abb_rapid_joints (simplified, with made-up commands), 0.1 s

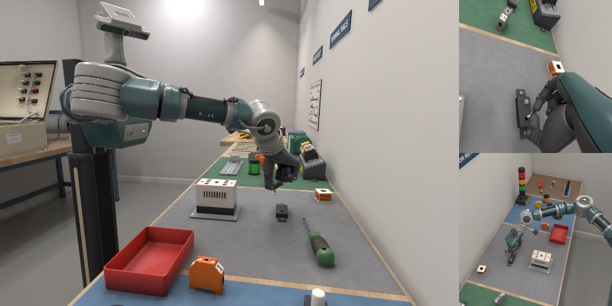R joints 96 40 -105 76 121 -51 -41, 632 -104 73, -1 0 -100, 41 91 -1, 0, tips 18 34 106, 19 55 108, 7 45 63, -11 43 56, -22 42 51. Torso joints 595. Base. Camera 713 -770 302, -30 94 -19, 95 30 0
MoveAbsJ [96.5,39.8,-105.3,76.2,121.4,-50.7,-41.0], v10, fine, tool0;
g_MoveTo 0.4;
Set_thumb [17.5,34.5,106.3];
Set_index [19.1,55.0,107.7];
Set_middle [6.8,44.8,63.5];
Set_ring [-10.5,42.9,56.4];
Set_little [-22.0,41.6,51.4];
Set_torso [595.0];
Set_base [0.0,0.0,0.0];

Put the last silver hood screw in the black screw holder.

MoveAbsJ [96.5,39.0,-109.3,77.5,115.2,-41.8,-27.3], v200, fine, tool0;
Set_thumb [17.7,39.3,103.5];
Set_index [20.0,49.8,104.6];
Set_middle [6.8,45.5,63.0];
Set_ring [-10.7,43.2,56.1];
Set_little [-21.7,41.6,51.3];
Set_base [0.0,0.1,0.0];
